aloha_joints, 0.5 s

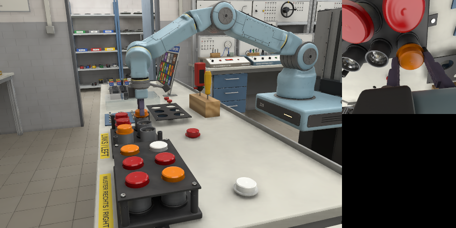R joints -4 63 4 56 -24 72 -13, 738 69 88, 0 -1 -100, 2 -100 1, 43. Torso joints 522. Base. Camera 831 952 335, -21 -94 -28, -97 23 -3
[-0.078, 1.101, 0.063, 0.975, -0.424, 1.254, -0.220, 0.60, 0.522, 0.000, 0.000, 0.000]

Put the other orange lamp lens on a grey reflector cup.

[-0.078, 1.111, 0.064, 0.976, -0.421, 1.240, -0.215, 0.50, 0.522, 0.000, 0.000, 0.000]
